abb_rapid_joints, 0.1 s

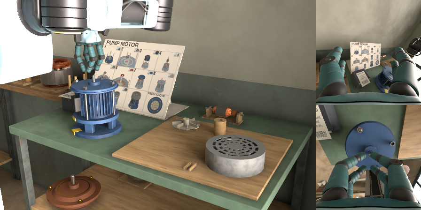R joints 85 15 -83 101 -94 97 2, 395 21 228, 0 -1 -100, -11 -99 1, 8, tips 18 -12 131, 19 12 131, -19 12 131, -19 -12 131. L joints -1 22 55 127 -81 85 -108, 412 367 404, 80 -60 -7, -55 -77 31, 112, tips 19 66 131, 19 -66 131, -19 -66 131, -19 66 131. Torso joints 771. Base. Camera -441 -784 472, 80 51 -32, 54 -84 -1
T_ROB_R: MoveAbsJ [84.5,14.7,-82.9,100.6,-94.1,96.8,1.6], vmax, fine, tool0;
T_ROB_R: g_MoveTo 8.1;
T_ROB_R: Set_thumb [18.4,-12.3,130.9];
T_ROB_R: Set_index [18.6,12.0,131.2];
T_ROB_R: Set_middle [-18.6,12.2,131.2];
T_ROB_R: Set_ring [-18.6,-11.8,131.3];
T_ROB_L: MoveAbsJ [-1.1,21.9,55.3,127.2,-81.4,84.9,-107.8], vmax, fine, tool0;
T_ROB_L: g_MoveTo 111.7;
T_ROB_L: Set_thumb [18.6,66.1,131.0];
T_ROB_L: Set_index [18.6,-66.1,131.0];
T_ROB_L: Set_middle [-18.6,-66.1,131.0];
T_ROB_L: Set_ring [-18.6,66.2,131.0];
Set_torso [771.5];
Set_base [0.0,0.0,0.0];

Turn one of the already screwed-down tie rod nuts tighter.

T_ROB_R: MoveAbsJ [85.6,14.2,-83.7,94.5,-94.2,95.5,-39.4], vmax, fine, tool0;
T_ROB_R: g_MoveTo 8.2;
T_ROB_R: Set_index [18.6,11.8,131.1];
T_ROB_R: Set_middle [-18.6,12.5,131.3];
T_ROB_R: Set_ring [-18.6,-12.1,131.4];
Set_base [-0.1,0.1,0.0];
